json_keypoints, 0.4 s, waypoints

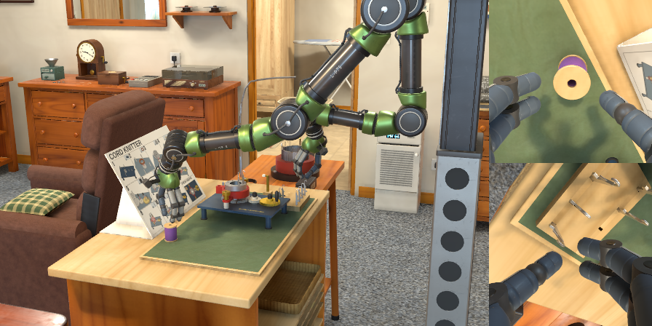R 408 -238 105, 28 10 -95, 63 73 26, 14, tips 0 -16 146, 12 15 147, -12 15 147. L 699 248 94, -3 2 -100, 82 -57 -3, 52, tips 0 35 146, 12 -34 147, -12 -34 147. Base. Camera -161 1936 795, 33 -90 -28, -94 -34 -1
{"right": {"points": [374.7, -250.2, 220.1, 397.3, -249.9, 101.0, 418.6, -225.4, 109.9], "thumb": [0.0, -16.1, 145.9], "index": [11.5, 14.8, 146.7], "middle": [-11.5, 14.6, 146.7]}, "left": {"points": [702.7, 246.0, 214.1, 728.8, 227.7, 93.0, 670.1, 268.6, 95.3], "thumb": [0.0, 34.7, 145.7], "index": [11.5, -33.9, 146.8], "middle": [-11.5, -34.0, 146.6]}, "base": [0.0, 0.0, 0.000]}

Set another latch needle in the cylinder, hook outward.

{"right": {"points": [373.0, -250.8, 180.5, 395.4, -251.3, 61.4, 417.2, -227.1, 70.2], "thumb": [0.0, -16.2, 145.8], "index": [11.5, 14.1, 146.7], "middle": [-11.5, 14.3, 146.7]}, "left": {"points": [702.9, 246.2, 214.1, 729.2, 227.9, 93.0, 670.1, 269.0, 95.3], "thumb": [0.0, 35.0, 145.7], "middle": [-11.5, -34.2, 146.5]}}
